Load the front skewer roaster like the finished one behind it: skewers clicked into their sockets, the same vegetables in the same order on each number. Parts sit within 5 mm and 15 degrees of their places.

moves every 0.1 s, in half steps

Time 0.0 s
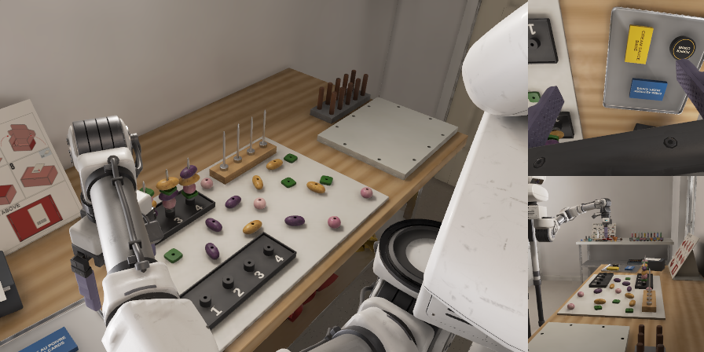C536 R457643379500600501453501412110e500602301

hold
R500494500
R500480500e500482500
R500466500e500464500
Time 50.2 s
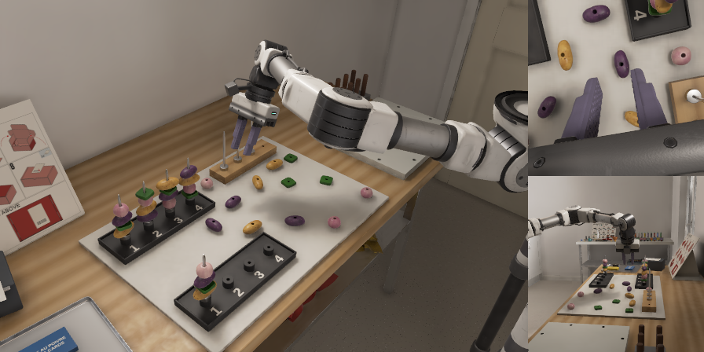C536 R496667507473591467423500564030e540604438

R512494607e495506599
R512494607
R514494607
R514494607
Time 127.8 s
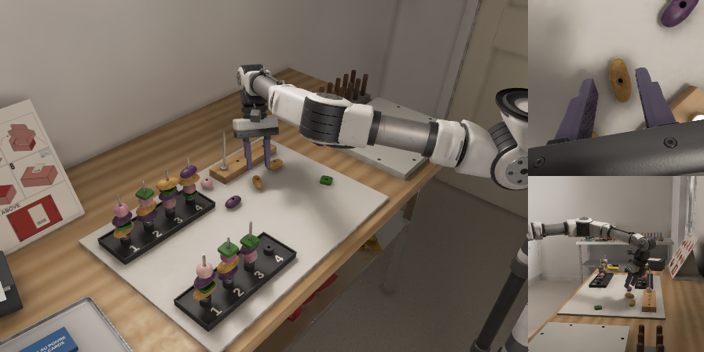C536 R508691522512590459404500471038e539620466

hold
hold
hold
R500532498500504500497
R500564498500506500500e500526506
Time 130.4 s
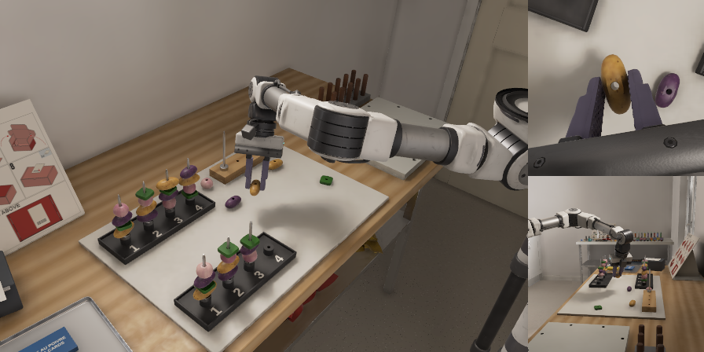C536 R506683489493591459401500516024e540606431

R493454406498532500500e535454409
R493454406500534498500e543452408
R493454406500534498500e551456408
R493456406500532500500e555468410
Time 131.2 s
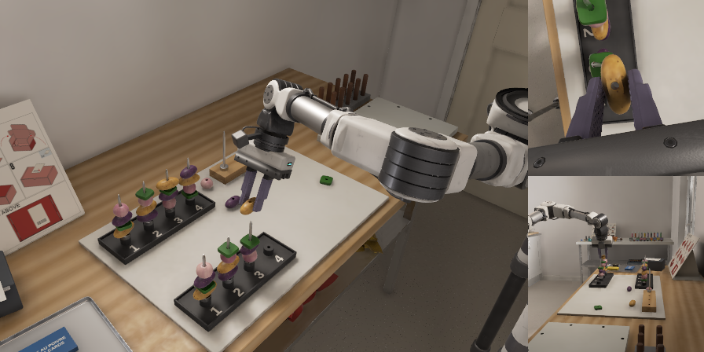C536 R503666451475591466419499558024e562596392

R499488458498514500500
R498500480
hold
hold
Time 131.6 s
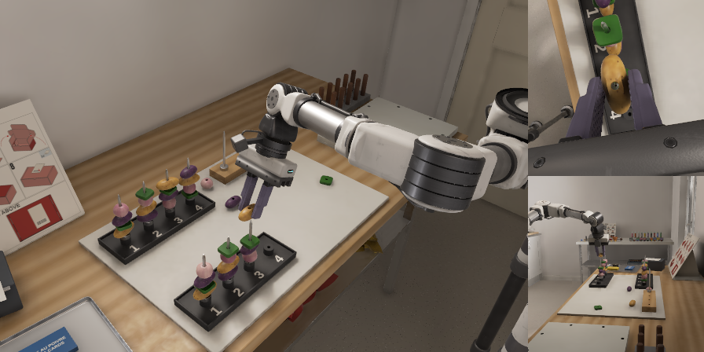C536 R503664443472591468424499565024e567595387

hold
R504506500
R506512502
R506516502
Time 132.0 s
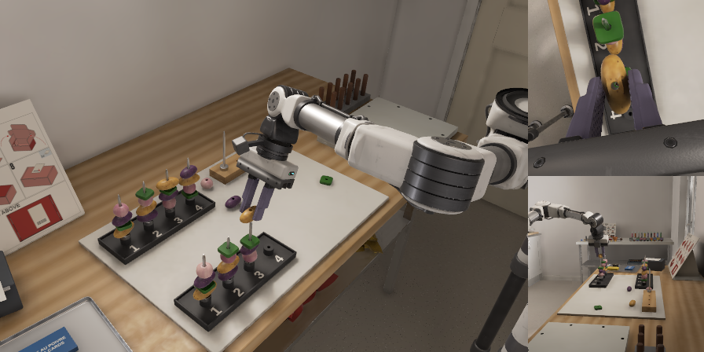C536 R503665444472591468424499565024e567596387

R502524500
R500544500
R500562500e488530499
R500556500e488524503
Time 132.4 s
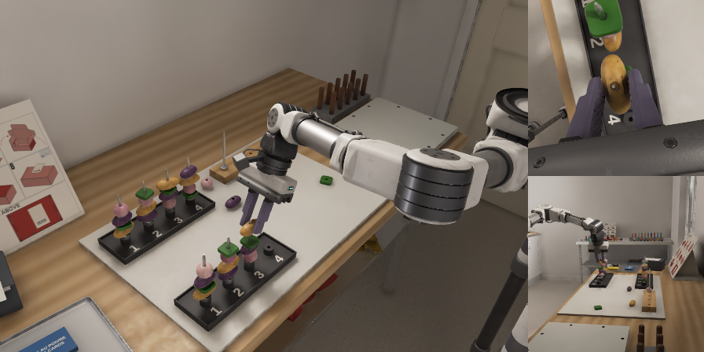C536 R504675443472591468424500565024e565600387

R500540500e492516503
R500520502
hold
hold
R500500500500500500514
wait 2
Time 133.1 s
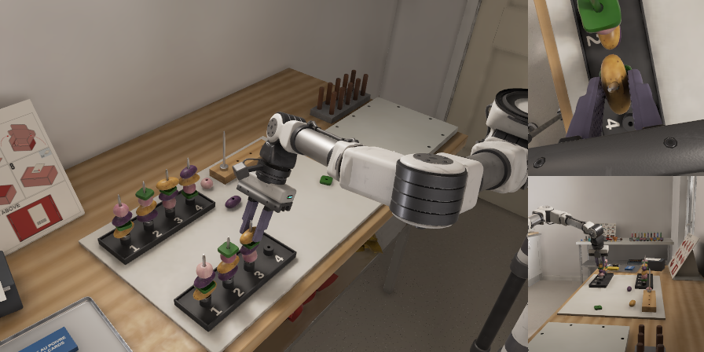C536 R504679444472590468424500565024e564602387

hold
hold
hold
R502494502
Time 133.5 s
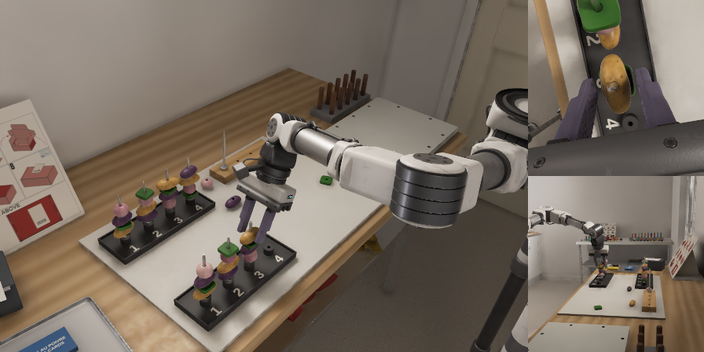C536 R504679444472590468424500565038e564602387

R509474511
R516454527
R519448559
R513452587500500500497e462476555
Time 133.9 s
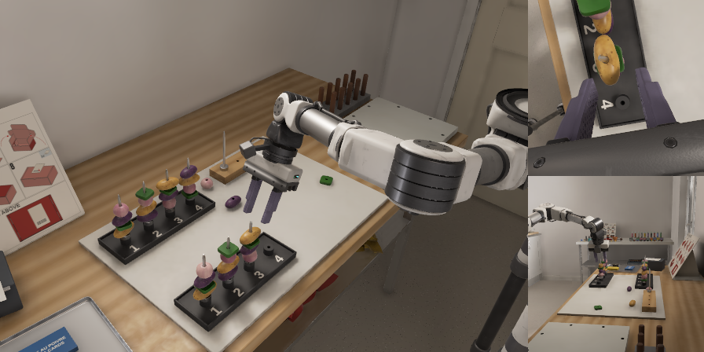C536 R507670453472591468424499565038e563599390

R502464604e448482576
R494476611e444492584
R486484611500500500497e445500592
R478488610e449504596
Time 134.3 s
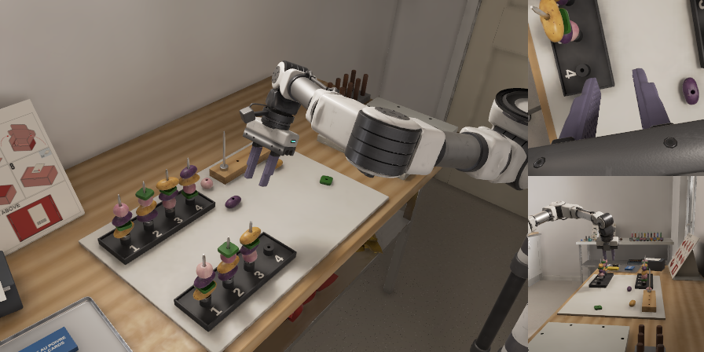C536 R505665476472590468424500565033e551596408

R472492610e454508602
R468496609e460512603
R464498607e468516603
R460498605e474518606
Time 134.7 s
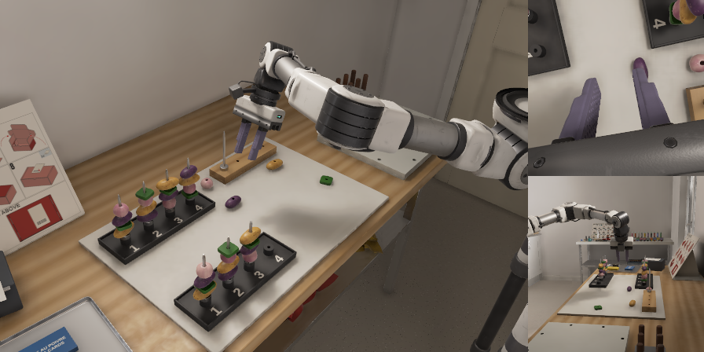C536 R498664499473591467423500564033e542599430

R456498606502500500497e480522608
R452500604e488520611
R450502602e497522613
R451500598e505524612
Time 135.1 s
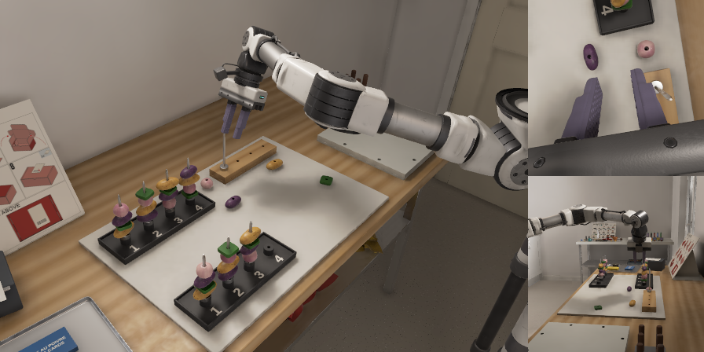C536 R488664521474591467423501564030e540603454

R464500581e508522600
R478502560e511516569
R488500531
hold
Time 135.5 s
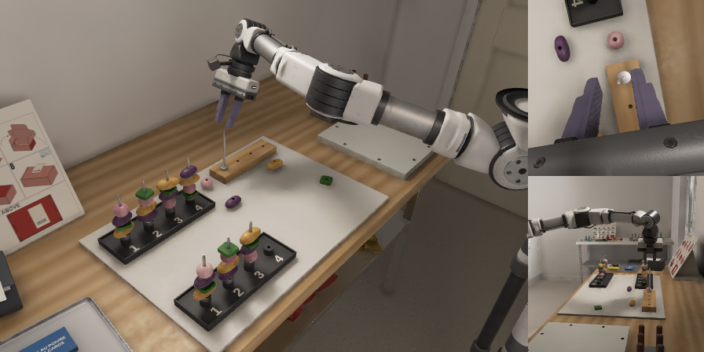C536 R484665531474591467423501564030e541607470

hold
hold
R498530500
R498562498
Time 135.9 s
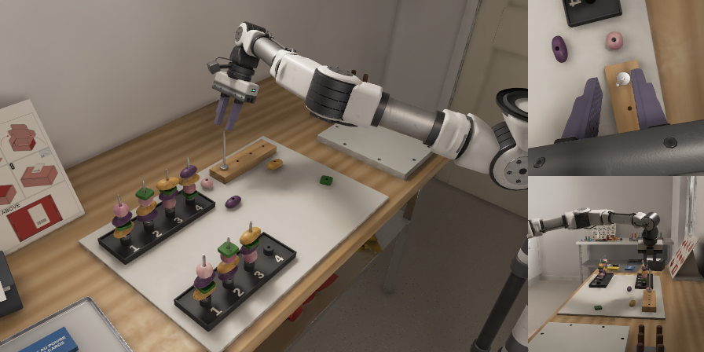C536 R484669531473591467423500564030e541608470

R498588498
R500596500e494544504
R502594502e497542508
R500584500
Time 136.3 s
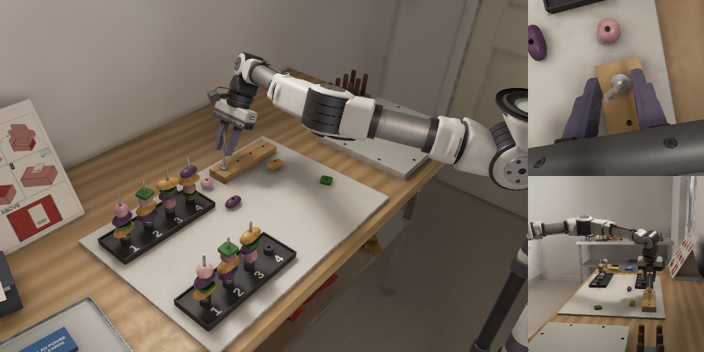C536 R484688531473591467423501564030e540618471

R500564500500500502500
R500540500
R500518500
hold
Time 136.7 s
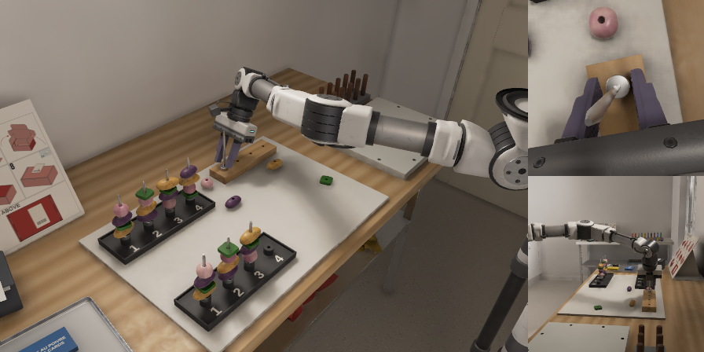C536 R484696531473590467423500564030e540623472

hold
R500498500500500500471
hold
hold
hold
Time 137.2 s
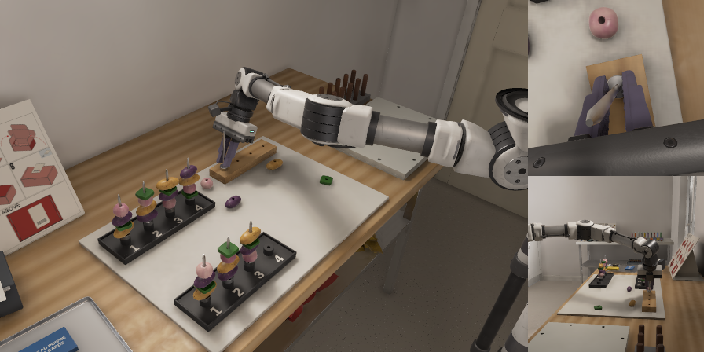C536 R484696531473590467423500564007e540623471

hold
hold
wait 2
R500476500
R502454496
